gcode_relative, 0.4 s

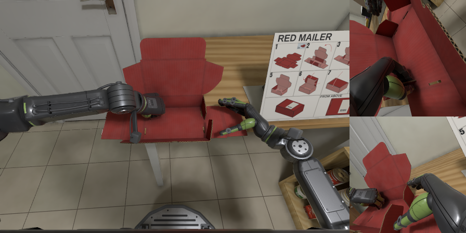R 423 -161 876, 14 95 -27, 96 -7 26, 96, tips 15 -10 124, 21 101 126, 4 103 125, -13 105 122, -28 103 103. L 474 91 818, 38 30 -87, -33 93 17, 0, tips 14 -36 124, 22 -49 122, 5 -51 123, -10 -43 56, -22 -42 51. Base. Head 0 54. Camera 92 -1 1333, 59 0 -81, 0 -100 0

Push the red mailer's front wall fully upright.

T1 G91 G1 X-1.9 Y-7.0 Z-14.4 A5.7 B8.8 C-6.1 S96.0
T1 M100 (thumb) 0.9 -1.0 -0.4
T1 M100 (index) -0.5 1.1 -0.2
T1 M100 (middle) 0.0 2.5 0.0
T1 M100 (ring) -0.1 2.1 0.0
T1 M100 (little) 0.6 1.3 -0.2
